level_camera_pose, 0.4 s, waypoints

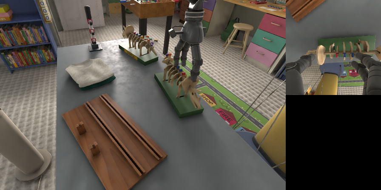R 182 336 533, 4 99 -15, -16 15 98, 117, tips 0 -68 178, 15 76 177, -15 68 178. Camera 500, 1 67 74, 100 -2 0
R546584383504599485484515598117t500500500i500500500m500500500

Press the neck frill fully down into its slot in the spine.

R545581384505599487484514598122t500496499i500501500m500503500
